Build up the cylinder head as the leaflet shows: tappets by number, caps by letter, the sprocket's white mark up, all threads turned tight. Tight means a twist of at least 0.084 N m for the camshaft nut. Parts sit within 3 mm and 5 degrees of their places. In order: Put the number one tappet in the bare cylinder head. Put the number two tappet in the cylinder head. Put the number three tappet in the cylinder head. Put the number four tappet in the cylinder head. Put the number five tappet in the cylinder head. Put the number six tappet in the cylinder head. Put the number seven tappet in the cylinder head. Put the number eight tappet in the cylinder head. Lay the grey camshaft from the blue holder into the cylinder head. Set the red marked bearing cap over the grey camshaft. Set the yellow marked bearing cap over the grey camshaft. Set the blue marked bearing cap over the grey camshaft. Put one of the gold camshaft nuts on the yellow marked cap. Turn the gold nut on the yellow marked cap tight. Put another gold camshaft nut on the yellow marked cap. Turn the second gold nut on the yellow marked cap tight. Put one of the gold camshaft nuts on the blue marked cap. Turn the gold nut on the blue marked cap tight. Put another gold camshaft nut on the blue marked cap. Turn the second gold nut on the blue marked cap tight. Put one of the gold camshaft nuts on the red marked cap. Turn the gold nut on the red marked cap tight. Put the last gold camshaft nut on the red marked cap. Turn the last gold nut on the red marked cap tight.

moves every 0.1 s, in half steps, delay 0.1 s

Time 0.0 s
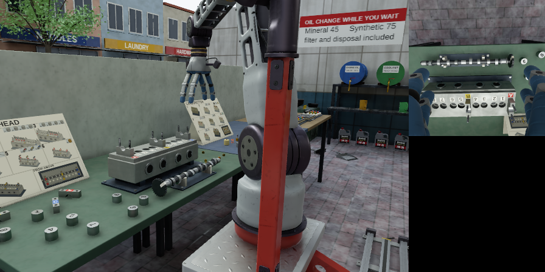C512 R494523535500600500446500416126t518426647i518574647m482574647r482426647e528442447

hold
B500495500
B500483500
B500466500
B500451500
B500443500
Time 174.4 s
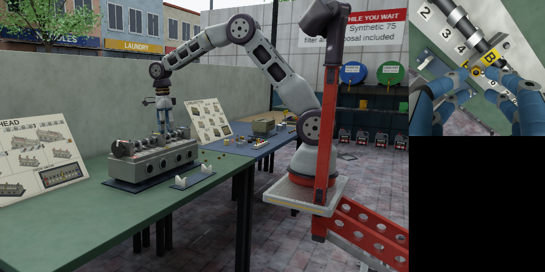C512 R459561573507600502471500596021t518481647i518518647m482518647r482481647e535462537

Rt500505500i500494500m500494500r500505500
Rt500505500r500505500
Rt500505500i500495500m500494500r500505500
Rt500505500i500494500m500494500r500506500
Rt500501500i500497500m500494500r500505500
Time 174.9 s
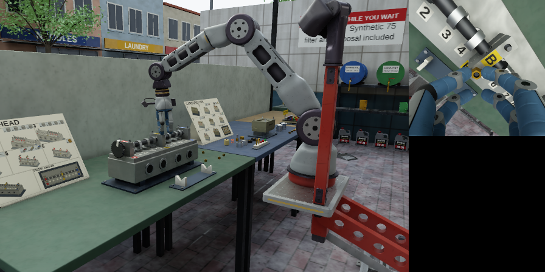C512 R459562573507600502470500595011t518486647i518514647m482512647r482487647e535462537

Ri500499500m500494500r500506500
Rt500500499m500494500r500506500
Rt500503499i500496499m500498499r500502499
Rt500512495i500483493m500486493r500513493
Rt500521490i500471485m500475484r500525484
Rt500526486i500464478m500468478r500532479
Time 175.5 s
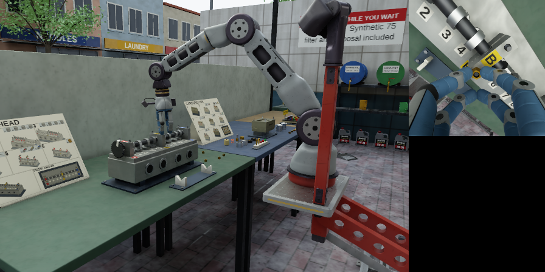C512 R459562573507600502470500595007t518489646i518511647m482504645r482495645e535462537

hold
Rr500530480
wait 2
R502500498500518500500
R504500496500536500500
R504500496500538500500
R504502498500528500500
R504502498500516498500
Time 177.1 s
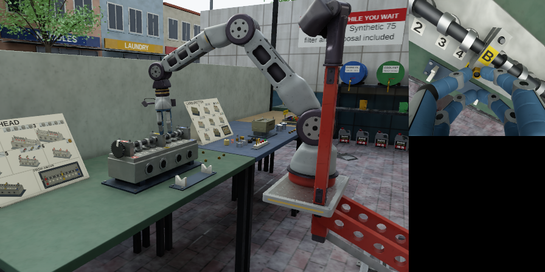C512 R459562572507600501494500600011t518486647i518513647m482506647r482492646e535462537

R502502500t500500499i500501500m500500499r500500499
Rt500498499i500503499m500502499r500498499
Rt500493500i500506500m500508500r500492500
Ri500507500m500511501r500491501
Rt501496500i500507500r500492501
R500498502t501501500i500502500r500495501
R503486506500498500500i500499500
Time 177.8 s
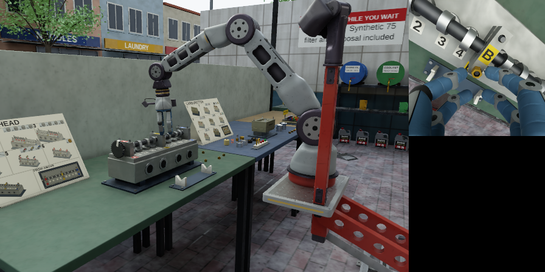C512 R459562572508600501494500600025t518480647i518521646m482517647r482484646e535463537

R509474511500492502500
R523470530500474502500m500501500
R542478552500456500500i500499500
R561488578500438498500
R574494593498426500500
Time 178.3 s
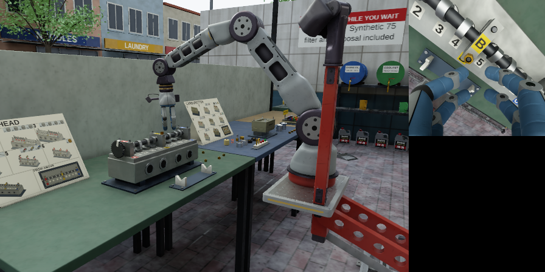C512 R465557580507600502473500596021t519482647i518519647m482518647r482482647e541459540

R581496602498416500500
R584500604500414500500
R582504606500412500500
R584506606500412500500
R582520604500414500500
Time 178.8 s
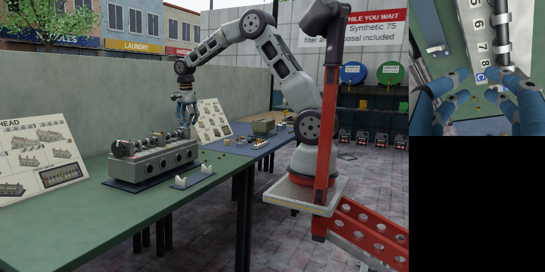C512 R485557606504600505416500555021t519482647i518519647m482518647r482482647e552456549

R579534596502418500500
R565560584502430500500
R551580563500446500500
R531604541500466500500
R516620520502482500500
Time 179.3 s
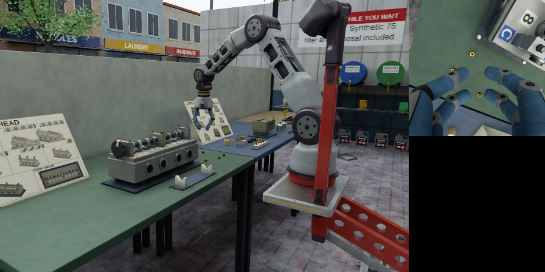C512 R502570627500600506400500499021t519482647i518519647m482518647r482482647e555461562

R507624507
R502616502
R500594500500500500500
R500572498
R500538500
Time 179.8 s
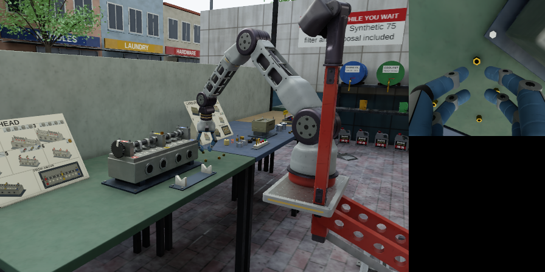C512 R503598628500600507400500494021t519482647i518519647m482518647r482482647e548472571

R500514500
hold
hold
R500514502500498500500
R498528502t500502500i500498500m500498500r500502500
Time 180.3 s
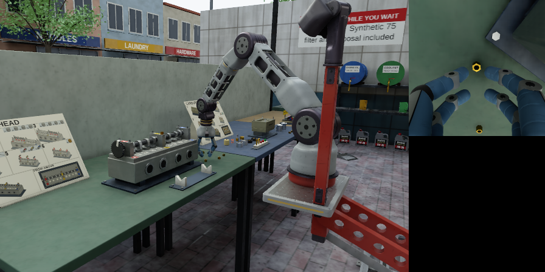C512 R503602628499600507400500493021t519482647i518519647m482518647r482482647e548473572

R498534502500498500500t500505500i500495500m500494500r500505500
R500526500
Rt500505500i500495500m500494500r500505500
R500504500t500504500i500495500m500496500r500505500
Rt500504499i500495498m500494498r500505498
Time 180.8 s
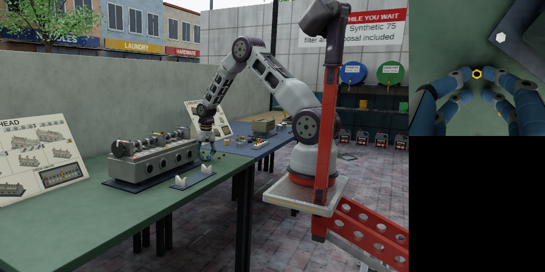C512 R503607629499600507400500493011t519487647i518514647m482512647r482488647e546476574

Rt500509496i500486494m500487494r500513494
Rt500514493i500479490m500481490r500518491
R500488500t500512494i500483492m500487493r500512494
R500464500t500512495i500482492m500487494r500512495
R500432500t500512495i500481492m500487494r500513494
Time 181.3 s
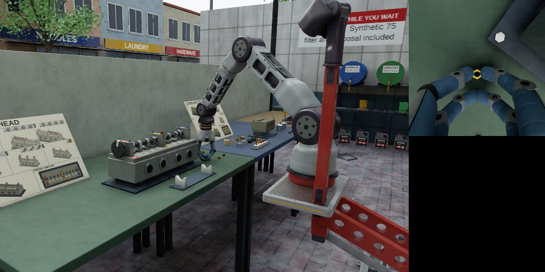C512 R503604629499600507400500492008t519489646i518512646m482505644r482494644e547475573

R500404500t500513494i500480491m500486493
R500384500
R500372500i500482492m500487494
R491372495500490498500
R478378482500476498500t500512494m500488494r500512494
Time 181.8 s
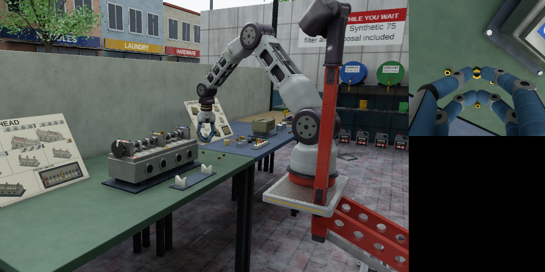C512 R503576628499600507400500491008t519489646i518512646m482505644r482494644e555462563

R456396464500454500500
R436416447498430500500
R418444432498408500500
R407468423500396500500
R405484418500392500500t500513494i500481491m500486493r500513493
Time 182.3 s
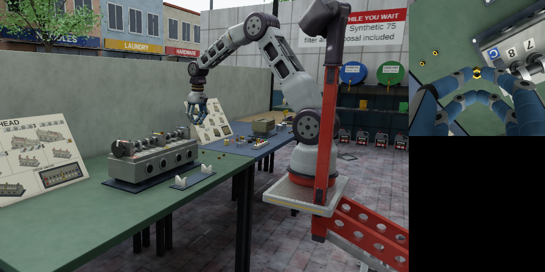C512 R486557615495600506425500434008t519489646i518512646m482505644r482494644e553457552

R401494418498392500500
R403496418498392500500
R401498420498390500500
R403498420500390500500
R401500420498390502500
